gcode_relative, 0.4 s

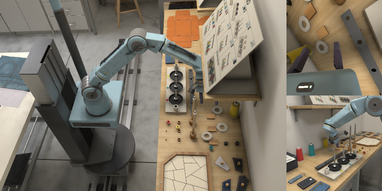R 663 -89 57, 7 -53 -85, -90 33 -28, 66. Base. Camera 535 -960 1169, -13 63 -77, 99 8 -10

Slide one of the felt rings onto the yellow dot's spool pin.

G91 G1 X36.4 Y-11.2 Z-12.0 A-2.3 B14.6 C15.8 S66.0
